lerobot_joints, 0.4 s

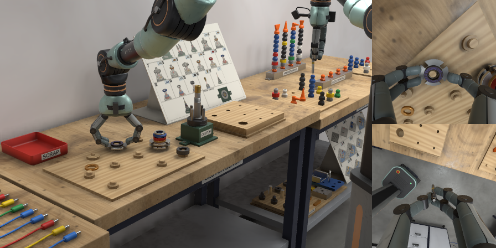R joints 26 -8 86 -8 -111 40, 547 -187 234, 1 -1 -100, 77 -64 1, 0, tips 0 -8 145, 12 8 147, -12 0 145. L joints 32 19 33 18 -67 61, 520 436 21, 0 -1 -100, -20 -98 1, 44, tips 0 31 130, 12 -30 131, -12 -30 131. Torso joints 920. Base. Camera -861 702 567, 90 -30 -33, -32 -95 1
{"right_j1.pos": 26.2, "right_j2.pos": -8.0, "right_j3.pos": 85.9, "right_j4.pos": -8.2, "right_j5.pos": -111.4, "right_j6.pos": 40.5, "right_grip.pos": 0, "right_thumb_x.pos": 0.0, "right_thumb_y.pos": -7.8, "right_thumb_z.pos": 145.0, "right_index_x.pos": 11.5, "right_index_y.pos": 7.7, "right_index_z.pos": 147.0, "right_middle_x.pos": -11.5, "right_middle_y.pos": 0.3, "right_middle_z.pos": 144.5, "left_j1.pos": 31.7, "left_j2.pos": 19.3, "left_j3.pos": 32.6, "left_j4.pos": 18.2, "left_j5.pos": -66.9, "left_j6.pos": 60.8, "left_grip.pos": 35, "left_thumb_x.pos": 0.0, "left_thumb_y.pos": 31.4, "left_thumb_z.pos": 129.6, "left_index_x.pos": 11.5, "left_index_y.pos": -29.9, "left_index_z.pos": 130.7, "left_middle_x.pos": -11.5, "left_middle_y.pos": -30.2, "left_middle_z.pos": 130.6, "t1.pos": 920.1, "forward.pos": 0.0, "left.pos": 0.0, "turn_left.pos": 0.0}

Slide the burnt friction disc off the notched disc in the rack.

{"right_j1.pos": 26.2, "right_j2.pos": -8.0, "right_j3.pos": 85.9, "right_j4.pos": -8.2, "right_j5.pos": -111.4, "right_j6.pos": 40.5, "right_grip.pos": 0, "right_thumb_x.pos": 0.0, "right_thumb_y.pos": -1.3, "right_thumb_z.pos": 142.3, "right_index_x.pos": 11.5, "right_index_y.pos": -1.4, "right_index_z.pos": 142.9, "right_middle_x.pos": -11.5, "right_middle_y.pos": -1.7, "right_middle_z.pos": 143.5, "left_j1.pos": 31.9, "left_j2.pos": 19.3, "left_j3.pos": 32.2, "left_j4.pos": 18.2, "left_j5.pos": -66.7, "left_j6.pos": 60.6, "left_grip.pos": 28, "left_thumb_x.pos": 0.0, "left_thumb_y.pos": 24.9, "left_thumb_z.pos": 129.6, "left_index_x.pos": 11.5, "left_index_y.pos": -25.4, "left_index_z.pos": 130.7, "left_middle_x.pos": -11.5, "left_middle_y.pos": -25.7, "left_middle_z.pos": 130.5, "t1.pos": 920.1, "forward.pos": 0.0, "left.pos": 0.0, "turn_left.pos": 0.0}
